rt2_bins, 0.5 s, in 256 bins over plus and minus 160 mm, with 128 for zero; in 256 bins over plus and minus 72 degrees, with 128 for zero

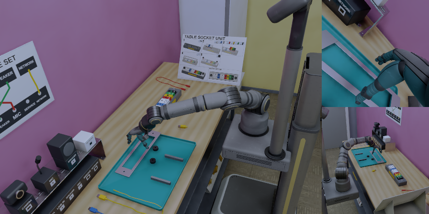R 523 376 58, 0 -1 -100, 100 -5 1, 81, tips 13 -11 103, 18 88 105, 4 89 106. Base. Camera -51 1167 900, 40 -73 -56, -90 -42 -10

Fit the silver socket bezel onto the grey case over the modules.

0 128 128 101 125 127 128 0 128 128 128 128 128 128 128 128 128 128 128 128
